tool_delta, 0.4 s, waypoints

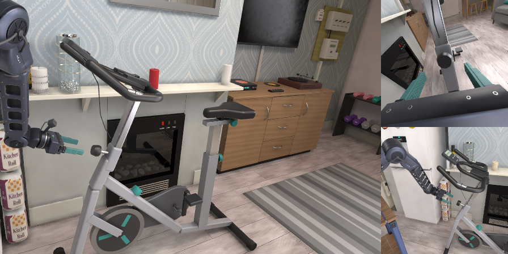R -408 560 1094, 78 36 51, 54 2 -84, 88. Camera 1335, 4 36 93, 99 -12 0

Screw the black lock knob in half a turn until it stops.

done
